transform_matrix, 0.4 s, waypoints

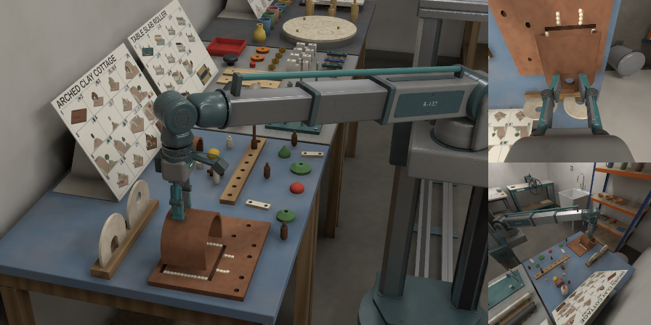R 615 -586 143, 0 1 -100, 100 1 0, 31. Base. Camera 1691 -149 942, -83 -23 -51, -27 96 0
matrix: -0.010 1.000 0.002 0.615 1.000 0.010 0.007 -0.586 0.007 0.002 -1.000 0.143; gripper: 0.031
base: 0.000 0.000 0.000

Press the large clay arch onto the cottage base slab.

matrix: -0.020 1.000 0.003 0.618 1.000 0.020 0.008 -0.585 0.008 0.003 -1.000 0.135; gripper: 0.000
